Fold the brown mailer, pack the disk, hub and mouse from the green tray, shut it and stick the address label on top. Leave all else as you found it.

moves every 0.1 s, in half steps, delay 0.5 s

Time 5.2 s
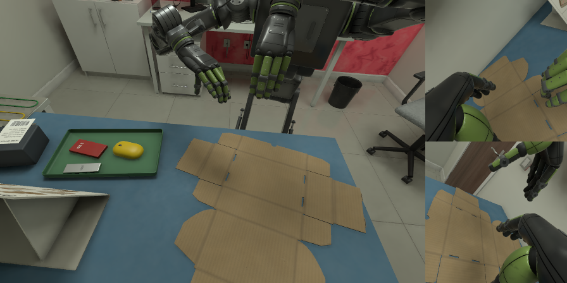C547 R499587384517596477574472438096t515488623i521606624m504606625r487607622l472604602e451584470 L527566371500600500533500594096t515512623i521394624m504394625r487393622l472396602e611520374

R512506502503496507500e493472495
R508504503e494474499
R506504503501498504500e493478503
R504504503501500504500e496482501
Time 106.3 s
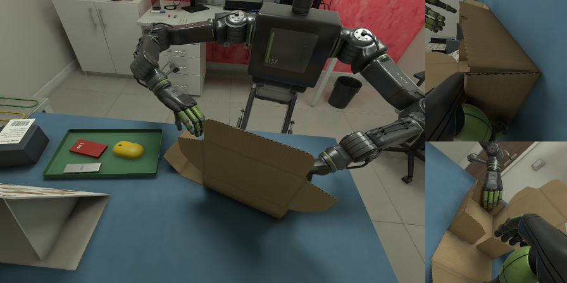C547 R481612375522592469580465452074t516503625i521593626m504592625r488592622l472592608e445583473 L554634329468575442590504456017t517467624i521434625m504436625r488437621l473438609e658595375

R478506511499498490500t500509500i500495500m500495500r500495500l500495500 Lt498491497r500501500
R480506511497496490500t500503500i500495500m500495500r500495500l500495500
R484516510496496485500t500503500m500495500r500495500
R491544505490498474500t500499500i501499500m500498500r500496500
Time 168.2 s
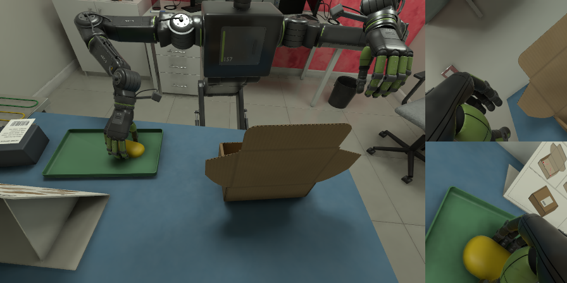C547 R430635372499600497474497403057t515508624i521579626m504580626r487576622l472590609e392572457 L589565362493591458515542589033t515477624i521429626m504429626r487428622l473426609e653568442

hold
Rm500495499
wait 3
R500500498
R500498498
R500492500
R500482500
R500460500t499516498
R502444500
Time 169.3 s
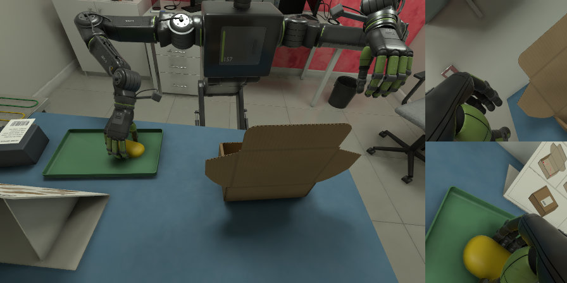C547 R430635372499600498474497403054t515510624i521579625m504578625r487576621l472590609e392572457 L589565362493591458515542589033t515477624i521429626m504429626r487428622l473426609e653568442

R502458500
R502482500
hold
hold
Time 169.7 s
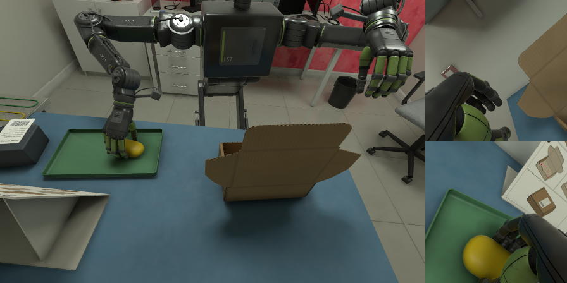C547 R430631372499600497474497403053t515510624i521579625m504578625r487576621l472590609e392571458 L589565362493591458515542589033t515477624i521429626m504429626r487428622l473426609e653568442

R536470487500478500500
R572442474500456500500
R600444464500442500500
R613458460500434500500
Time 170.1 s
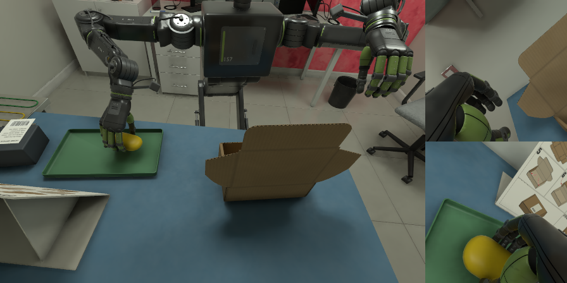C547 R430626372499600497474497403053t515510624i521579625m504578625r487576621l472590609e392571458 L589565362493591458515542589033t515477624i521429626m504429626r487428622l473426609e653568442

R619466456500430500500e524526402
R619466456500428500500e535518396
R621466461498428500500
R620468465498430498500
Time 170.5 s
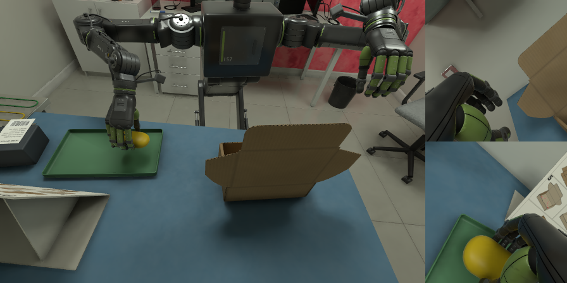C547 R440618368500600497495497400053t515510624i521579625m504578625r487576621l472590609e392572454 L589565362493591458515542589033t515477624i521429626m504429626r487428622l473426609e653568442

R623478473498432498500
R628488484498432500500
R629494490498434500500
R628496494500436498500e595504415
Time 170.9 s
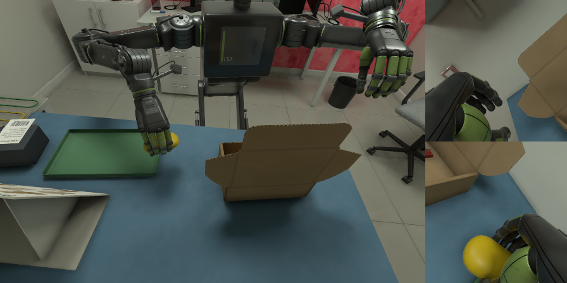C547 R466611358501600498547498412053t515510624i521579625m504578625r487576621l472590609e398578433 L589565361493591458515542589033t515477624i521429626m504429626r487428622l473426609e653568442

R628498496500436500500
R622504495498438500500
R600536494498450498500
R569574496498464498500
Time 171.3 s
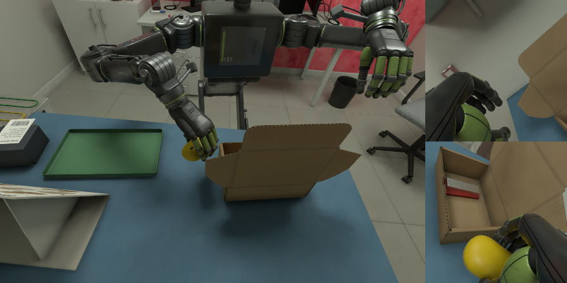C547 R497608352502600499588498452053t515510624i521579625m504578625r487576621l472590609e418582405 L589565361493591458515542589033t515477624i521429626m504429626r487428622l473426609e653568442

R535606497498482498500
R508616499e509556509
R496588499498500500500e499536510
R496548501
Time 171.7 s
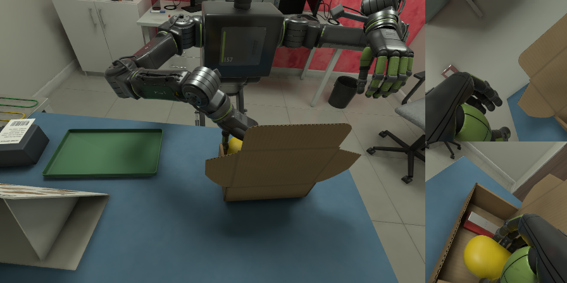C547 R524611351502600501600498495053t515510624i521579625m504578625r487576621l472590609e441584391 L590565361493591458515542589033t515477624i521429626m504429626r487428622l473426609e653568442

R498518502
hold
hold
hold
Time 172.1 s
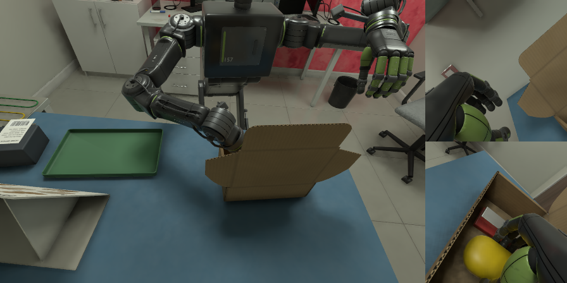C547 R528633350502600500600498504053t515510624i521579625m504578625r487576621l472590609e446594391 L590565361493591458515542589033t515477624i521429626m504429626r487428622l473426609e653568442

R498500502
L498500502
R498502502e502496502 Le501492504
Re501490504 Le503484507
Re503486505 Le505480509
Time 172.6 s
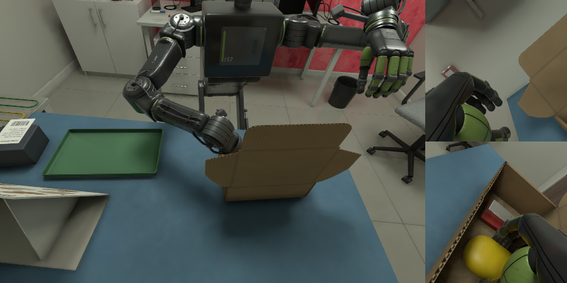C547 R528636350502600500600498504053t515510624i521579625m504578625r487576621l472590609e445595392 L590565362493591458515542589033t515477624i521429626m504429626r487428622l473426609e653568442

Re503484505 Le505480511
Re503482505 Le505476511
R498500502e503484507 Le505476511
Re503486505 Le503480508
Re503488505 L498496502e501484504
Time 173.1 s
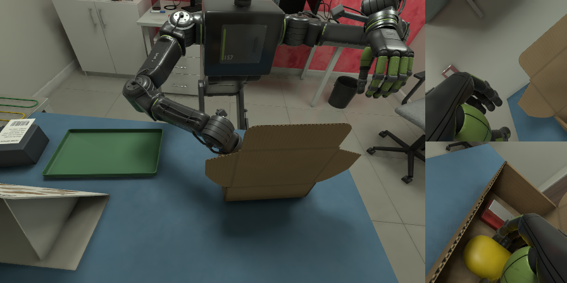C547 R528636350502600500600498504053t515510624i521579625m504578625r487577621l472590609e446593392 L590566361493591458514542590033t515477624i521429626m504429626r487428622l473426609e654565444

R500498502 Le501490504
hold
hold
hold
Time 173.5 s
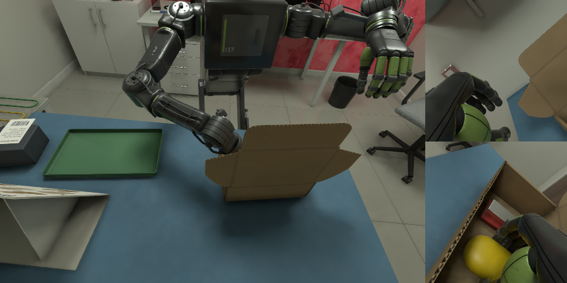C547 R528636350502600500600498504053t515510624i521579625m504578625r487577621l472590609e446589393 L590565361493591458514542589033t515477624i521429626m504429626r487428622l473426609e655560446

hold
R498498502500500498500
Rt499512499i499494499m501496499r501499500 L492496499
Rt500504500i500498500m500499500r500499500 L472492486500496500500
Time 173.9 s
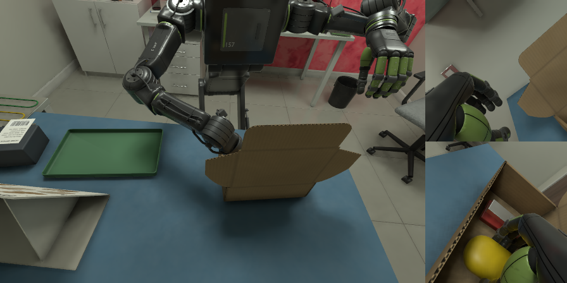C547 R528636350502600500600498504054t515510624i521579625m504578625r487576621l472590609e447588394 L590566361493591458515542589033t515477624i521429626m504429626r487428622l473426609e655559447

R498500502t500499500i500501500m500501500r500501500l500501500 L450488471498492500500t500501500i500499500
Rt500497500i500503500m500503500r500503500l500503499 L438484465498492500500
R498494502t500495500i500505500m500505500r500505500l500505498 L438484465498492500500
R498470502t500491500i500511500m500512500r500513500l500506497 L438484465496490499500
R497442504t500498500i500504500m500505500r500506500l500499500 L440484465496490499500m500499500r500499500
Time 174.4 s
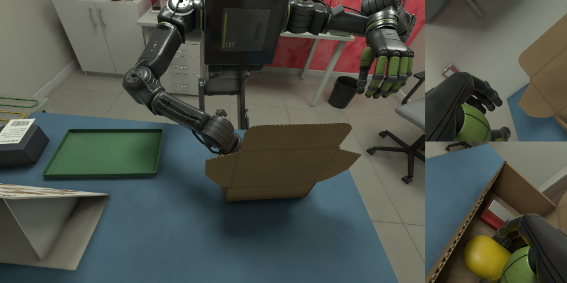C547 R528636350502600500600498504054t514510624i521579625m504578625r487577621l472590609e447588394 L589565361493591458514542589033t515477624i521429626m504429626r487428622l473426609e655559446

R493424505496500499500t501503500r500503500l500496502 L440484465498492500500e444482437
R487422508492500499500t501507500i500495500m500495500r500495500l499495501 L440484465498492500500e443478443
R475430508486500498500t500507500i500494500m500495500r500495500l499496500 L440484465496492499500
R463440505482500497500t500506500i500495500m500495500r500495500l500494500 L440484465496492499500t500501500
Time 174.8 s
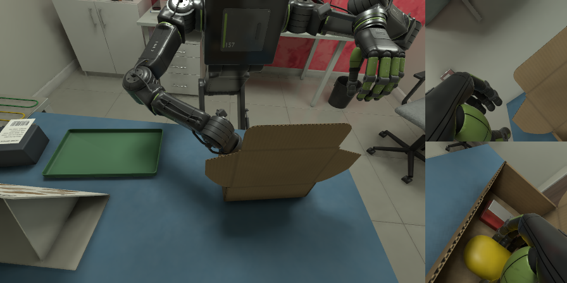C547 R528635350502600500600498504062t514506624i521583625m504582625r487581621l473594608e446587393 L577563353496590457508543590034t515478624i521428626m504429626r487428622l473426609e644557426

R447464501472498496500t500505500i500495500m500495500r500495500l500495500 L440486465498490500500
R437486499464498497500t500510500i500495500m500495500r500495500l500495500 L440484465498490500500
R430500496460498498500t500504500i500495500m500495500r500495500l500495500e424498548 L441484463496492499500
R432504496464498499500t500504500i500495500m500495500r500495500l500495500 L446486468496492499500
